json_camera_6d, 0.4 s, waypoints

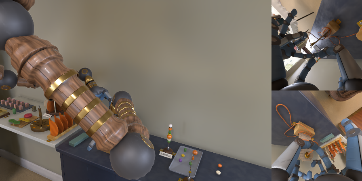R -156 217 1125, -35 62 70, -76 -62 17, 0, tips 0 -6 164, 115 0 177, 0 8 165, -115 0 177. L -150 131 1211, 52 80 -30, -60 60 53, 18, tips 0 19 163, 146 0 157, 0 -19 163, -146 0 158. Base. Camera 746, 3 -94 -35
{"right": {"position": [-0.156, 0.217, 1.125], "rotation": [-0.545, 0.473, -0.692, -0.762, -0.624, 0.173], "gripper": 0.000, "thumb": [0.000, -0.006, 0.164], "index": [0.115, 0.000, 0.177], "middle": [0.000, 0.008, 0.165], "ring": [-0.115, 0.000, 0.177]}, "left": {"position": [-0.150, 0.131, 1.211], "rotation": [-0.606, 0.099, -0.789, -0.598, 0.597, 0.534], "gripper": 0.018, "thumb": [0.000, 0.019, 0.163], "index": [0.146, 0.000, 0.157], "middle": [0.000, -0.019, 0.163], "ring": [-0.146, 0.000, 0.158]}, "base": [0.000, 0.000, 0.000]}

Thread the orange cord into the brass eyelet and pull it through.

{"right": {"position": [-0.158, 0.216, 1.131], "rotation": [-0.470, 0.427, -0.773, -0.778, -0.614, 0.134], "gripper": 0.000, "thumb": [0.000, 0.013, 0.146], "index": [0.116, 0.000, 0.177], "middle": [0.000, -0.020, 0.139], "ring": [-0.116, 0.000, 0.177]}, "left": {"position": [-0.138, 0.146, 1.205], "rotation": [-0.606, 0.099, -0.789, -0.598, 0.597, 0.534], "gripper": 0.018, "thumb": [0.000, 0.019, 0.163], "index": [0.146, 0.000, 0.157], "middle": [0.000, -0.019, 0.163], "ring": [-0.147, 0.000, 0.157]}, "base": [0.000, 0.000, 0.000]}
